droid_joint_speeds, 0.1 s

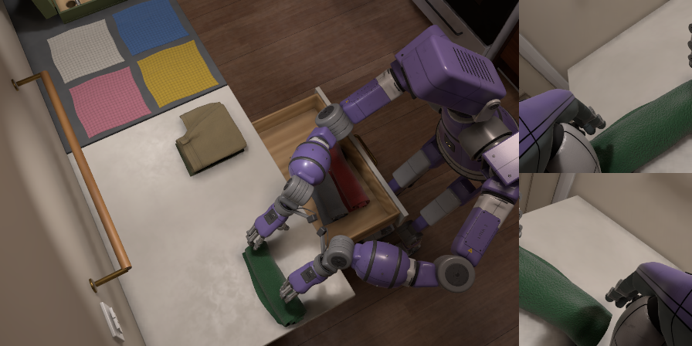R joints 80 9 -47 70 22 -76 38, 655 -23 891, -2 3 -100, 100 5 -2, 96, tips 15 -12 123, 21 103 125, 4 105 126, -12 106 122. L joints 92 34 -73 81 43 -66 54, 646 143 894, -1 -3 -100, -100 -5 2, 96, tips 15 11 123, 21 -103 125, 4 -105 125, -12 -106 122. Torso joints 435. Base. Camera 919 426 2415, -20 -39 -90, -89 46 0

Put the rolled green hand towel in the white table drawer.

[-0.04, 0.06, 0.02, 0.13, 0.01, -0.04, 0.02, 0.00, 0.000, 0.000, 0.000, 0.000, 0.000, 0.000, 0.000, 0.000, 0.000, 0.000, 0.000, 0.000, 0.01, 0.01, -0.01, 0.09, -0.04, -0.06, 0.06, 0.00, 0.000, 0.000, 0.000, 0.000, 0.000, 0.000, 0.000, 0.000, 0.000, 0.000, 0.000, 0.000, 0.000, 0.121, 0.104, -0.01]
